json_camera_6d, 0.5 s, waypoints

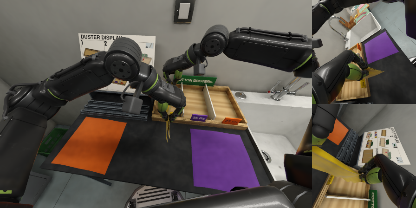R 66 -93 486, 2 52 85, -94 -28 20, 0, tips 16 37 125, 25 48 125, 4 47 125, -10 43 56, -22 42 51. L 46 44 358, 2 65 76, -100 6 -2, 0, tips 15 -36 125, 24 -49 125, 8 -49 127, -10 -43 56, -22 -42 51. Base. Head -8 47. Camera 508, 0 -68 -73
{"right": {"position": [0.066, -0.093, 0.486], "rotation": [-0.340, 0.805, -0.487, -0.940, -0.278, 0.196], "gripper": 0.000, "thumb": [0.016, 0.037, 0.125], "index": [0.025, 0.048, 0.125], "middle": [0.004, 0.047, 0.125], "ring": [-0.010, 0.043, 0.056], "little": [-0.022, 0.042, 0.051]}, "left": {"position": [0.046, 0.044, 0.358], "rotation": [0.058, 0.754, -0.654, -0.998, 0.058, -0.022], "gripper": 0.000, "thumb": [0.015, -0.036, 0.125], "index": [0.024, -0.049, 0.125], "middle": [0.008, -0.049, 0.127], "ring": [-0.010, -0.043, 0.056], "little": [-0.022, -0.042, 0.051]}, "base": [0.000, 0.000, 0.000], "head": [-0.140, 0.819]}

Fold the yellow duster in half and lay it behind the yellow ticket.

{"right": {"position": [0.065, -0.093, 0.485], "rotation": [-0.339, 0.805, -0.486, -0.940, -0.278, 0.196], "gripper": 0.000, "thumb": [0.017, 0.059, 0.117], "index": [0.021, 0.039, 0.121], "middle": [0.005, 0.038, 0.120], "ring": [-0.011, 0.043, 0.056], "little": [-0.021, 0.041, 0.052]}, "left": {"position": [0.046, 0.043, 0.359], "rotation": [0.059, 0.756, -0.652, -0.998, 0.057, -0.025], "gripper": 0.000, "thumb": [0.017, -0.057, 0.118], "index": [0.021, -0.040, 0.121], "middle": [0.006, -0.039, 0.121], "ring": [-0.010, -0.044, 0.056], "little": [-0.021, -0.042, 0.051]}, "base": [0.000, 0.000, 0.000], "head": [-0.140, 0.819]}
